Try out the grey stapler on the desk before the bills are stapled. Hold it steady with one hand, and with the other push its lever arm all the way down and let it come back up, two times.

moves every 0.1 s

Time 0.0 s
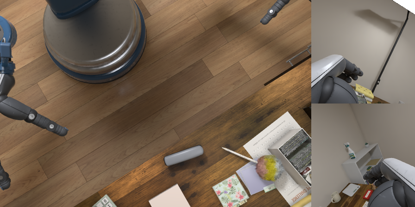C581 R432675247557549434429488430136t521485675i530648677m506649678r482650673l460647646e315636277 L603715340456527414423539551136t521515675i530352677m506351678r482350673l460353646e527759468

R499499501 L499499501
Ri499500500m500498500
Ri497500500m500473498r500485502l500497502
Ri494500500m501437479r501441491l502469509
Ri493500499m502424446r502417458l509424494
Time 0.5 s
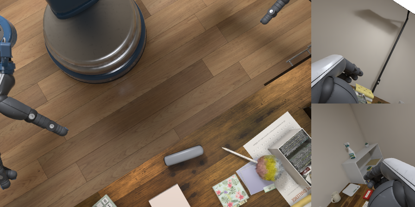C581 R432675247557549434429488430126t521485675i527648677m506615673r482624674l461637651e315636277 L603715340456527414423539551136t521515675i530352677m506351678r482350673l460353646e527759468

Rm503447440r503431425l510415454
Rm502479458r502470436l506447436
Rm501495485l501486452
Rm500498491r501500492l500501482
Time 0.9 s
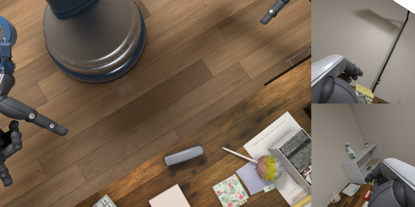C581 R432675247557549434429488430097t521484675i522643678m509562612r485557597l469553593e315636277 L603715340456527414423539551136t521515675i530352677m506351678r482350673l460353646e527759468

Ri500501500m500500494r501500497l501502492
R504503500501498501500t500503501i500498500m500500495 L496499496500500498500t500497501i500503501m500504500r500504500l500503501
R511508499502496502500t500507501i500494500 L490501489501501496500t500493501i500507501m500507500r500507500l500505503
R519516498504493504500t500510501i500491500 L484504481501502493500t500490501i500510501m500510500r500510500l500507504
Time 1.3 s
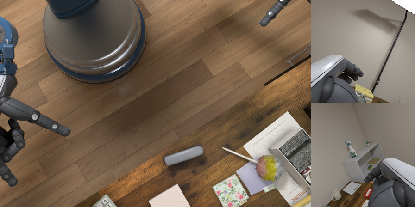C581 R435677247558551436431488428092t522488676i522640678m509562606r486557594l470555585e316636277 L601715338456528415425541552136t521512676i530356678m506355678r482354673l460356647e527759467

R526523497506490505500t500510501i500491500 L479506475502502490500t500490500i500510500m500510500r500510500
R530529496508488506500t499510500i499491500 L474507469502502488500t500490500i500509500m500511500r500511500l501506503
R533533497508486506500t500510500i500490500 L471508467502502487500t500490500i500510500m500511500r500510500l501506503
R533534497508485506500t500511500i500490500e510506495 L470508466503503486500t500490500i500510500m500511500r500510500l500508503
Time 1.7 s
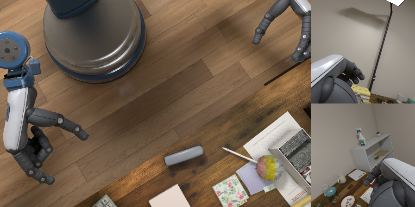C581 R448690246562562452445491417071t521502677i521627678m509562606r486557594l470555585e321638274 L591719325459538417434551555108t522498677i530369678m506369678r482368673l461364651e525761462

R532536497508485505500t500510500i500490500e513505496 L470509465503503486500t500489500i500510500m500510500r500510500l500508503
R532537497507486504500t500511500i500490500 L471509465502503486500t500489500i500510500m500510500r500511500l500507502
R532538496507486504500t500510500i500490500 L471510466502502487500t500489500i500511500m500511500r500511500l500508502
R531538496506485503500t500510500i500495500 L471510466502502487500t500490500i500511500m500511500r500511500l500509501
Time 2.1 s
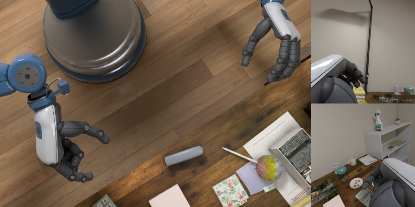C581 R463707245565571473464497407051t521515677i522614678m509562606r486557594l470555585e327642272 L579725310465549420449561560081t521485677i530383678m506383678r482382673l461375655e525762455

R530538497505485503500t500499500i500499500 L470511466502503486500t500490500i500511500m500511500r500511500l500510500e496501479
R530539497504486502500t500507499i500490499m500500498r500501498l500500498 L470511466502503486500t500492500i500505500m500505500r500505500l500510500e496501478
R530539497503486501500t500500499i500498500m501500500r499500500l500500499 L470512466503503486500t500498500i500504500m500504500r500504500l500504500e496501478
R529541497502486501500t500504500m500500501 L471514466503502486500t500498500l500504500
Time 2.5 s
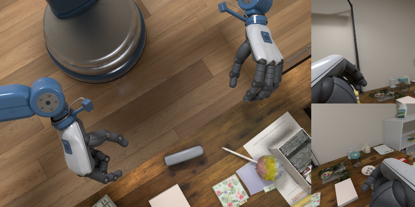C581 R477725244566575492484503401041t521521676i522606678m509562604r486557593l470555584e335647269 L566731295472559424465568565061t522475677i530392678m506392678r482391673l461387655e523763447

R529540497502486500500t500501500m500500501r500500501e522517494 L471514467502502486500t500498500i500504500l500504500
R530541498501486499500e525518494 L471516468502503487500t501488498i500507498m500503499
R529541498499486499500 L471516468502503487500t500499500i500500499m500501500l500501500e495501477
R529542498498486499500 L472519468502503486500i500497500
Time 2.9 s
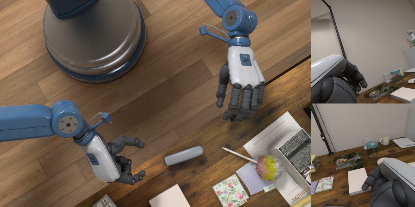C581 R490743243566575507506505400042t522522676i522610678m509562606r486557594l470555584e345654266 L554738281482566427482571568050t522468676i530398677m506395677r482393673l461390655e521762439

R528542497498487499500 L473522469502502486500m500499501
R527537498497488499500 L475520472502502487500m500499500
R523534499497489499500e520537501 L478520477502502489500l500501500
R518527500497492499500e513539502 L484517483501502491500e496499486
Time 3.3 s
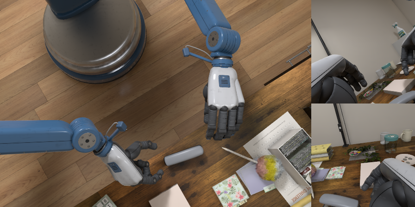C581 R501759242563575517523502403042t521522676i522610678m509562606r486557594l470555584e355666266 L545747270492570429497571571058t521473677i530394678m506394678r482393673l461390655e519763431

R512520499498495499500e510531503 L488514488501502494500
R508511500499497499500e507520502 L493509494501501497500
R503502500e505509501
hold
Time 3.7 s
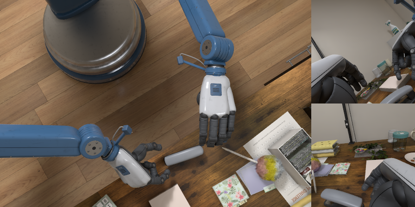C581 R506767242562575521531501405042t521522676i522610678m509562606r486557594l470555584e357674266 L541753265496572431504569572058t521473677i530394678m506394678r482393673l461391655e517763429

R499498501499501500500
hold
hold
hold
R500498501
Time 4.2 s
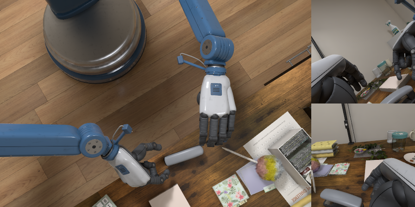C581 R506767242562576520530500405042t521522676i522610678m509562606r486557594l470555584e357674266 L541753265496572431504569572058t521473677i530394678m506394678r482393673l461391655e517763429

R500497502 L500498502
hold
hold
hold
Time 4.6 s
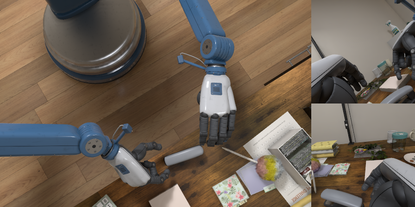C581 R506766242562576520530500405042t521522676i522610678m509562606r486557594l470555584e357674266 L541752265496572431504570572058t521473677i530394678m506394678r482393673l461391655e518763429

R501506498e503513502
R503514496e506521503
R505519497e508523504
R507518498e510521504
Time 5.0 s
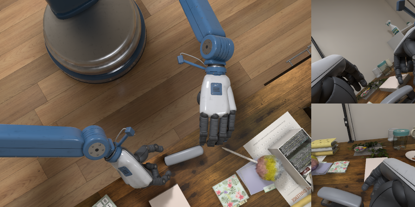C581 R507771240562576520531501405042t521522676i522610678m509562606r486557594l470555584e358680267 L541753265496572431504569572058t521473677i530394678m506394678r482393673l461391655e518763429

R506515501e511516503
R505510502e508514503
R502504501e504512503
Re502507502
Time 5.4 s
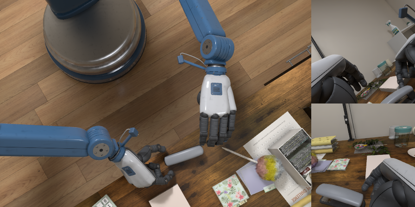C581 R509777240562576520531500405042t521522676i522610678m509562606r486557594l470555584e360685268 L541752265496572431504570572058t521473677i530394678m506394678r482393673l461391655e518763429

hold
hold
R502502502t500504501i500496500
R504505503t500506501i500495500
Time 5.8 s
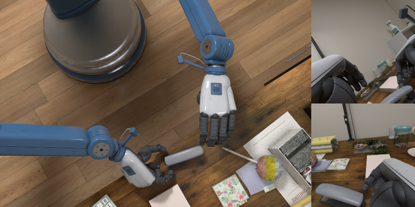C581 R510778240562576520531500405039t522524677i522608678m509562606r486557594l470555584e360686269 L541752265496572431504569572058t521473677i530394678m506394678r482393673l461391655e518763429

R504505503t500506500i500495500
R503503502t500506500i500495500
Rt500506500i500495500
Ri500495500
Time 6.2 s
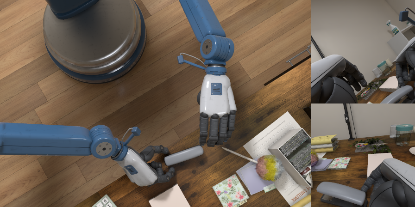C581 R511779241562576520531500405028t521532677i522602678m509562605r486557594l470555584e362688269 L541752265496572431504569572058t521473677i530394678m506394678r482393673l461391655e518763429

R499499501t500505500i500495500
Rt500505500i500495500
Rt500505500i499495500
Rt500505500i499495500
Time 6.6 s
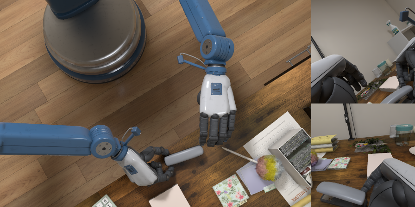C581 R511779241562576520530500405021t522537677i522597678m509562605r486557594l470555584e362688269 L541752265496572431504570572058t521473677i530394678m506394678r482393673l461391655e518763429

Rt500505500i500494500
Rt500505500i500494500
Rt499505500i500494500
Rt499505500i500494500
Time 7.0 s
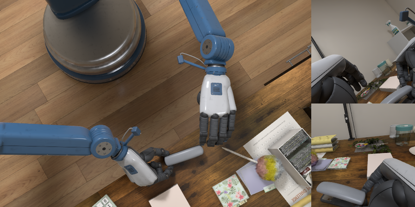C581 R511779241562576520530500405011t521543677i522590679m509562605r486557594l470555584e362688269 L541752265496572431504570572058t521473677i530394678m506394678r482393673l461391655e518763429

Rt500501499i500497499 Lt513493501i501489501m500496501
Rt501504498i501494498m500500498r500500498l501500499 Lt552468493i502466498m499471505r499487502l499496500
Rm500500496r500500496l501501497 Lt572438472i506427479m500438499r498464502l494483497
Rt500506499m500499495r500500496l501501496 Lt557416448i506426468m500417482r495425483l488461487
